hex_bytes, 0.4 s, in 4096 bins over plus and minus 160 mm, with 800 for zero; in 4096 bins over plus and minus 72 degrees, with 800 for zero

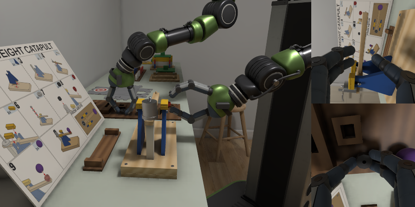R -117 286 800, 0 100 0, 100 0 -7, 18, tips 0 -18 145, 12 18 146, -12 17 146. L 54 191 598, -100 4 7, 4 100 0, 28, tips 0 23 146, 12 -22 147, -12 -22 147. Base. Camera 1069, 0 31 95, 100 0 0

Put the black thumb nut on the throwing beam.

7D88075827FF7FF7E4F8C80080C8018007E67F58007E57F780E7EE914800800800CBA8007F07FF8008127FF8008127FF800800800
